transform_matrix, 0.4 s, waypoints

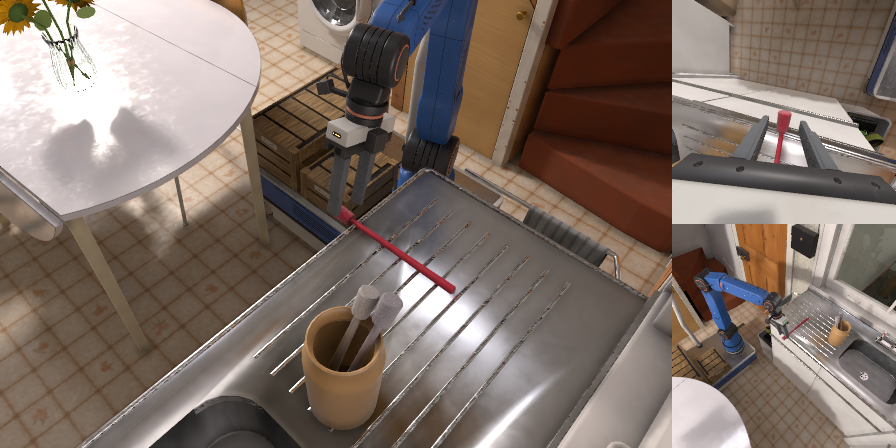R 448 -635 31, 6 -30 -95, -1 95 -30, 56. Camera 911 -1145 762, -45 47 -75, 72 69 0
matrix: -0.998 -0.007 0.062 0.448 -0.025 0.953 -0.302 -0.635 -0.057 -0.303 -0.951 0.031; gripper: 0.056

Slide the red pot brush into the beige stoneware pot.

matrix: -0.998 -0.005 0.068 0.451 -0.025 0.954 -0.299 -0.645 -0.063 -0.300 -0.952 0.005
